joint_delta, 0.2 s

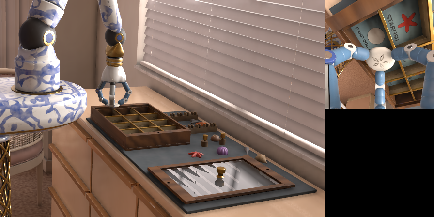R joints -27 27 -11 137 17 17 56, 356 93 82, 0 0 -100, 57 -82 0, 40, tips 0 -27 133, 25 14 133, -25 15 133. Torso joints 539. Base. Camera -344 -1636 614, 45 85 -27, 89 -44 7

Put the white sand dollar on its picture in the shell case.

R479510509498515490522485t500507497i492495496m507495496 B500500500
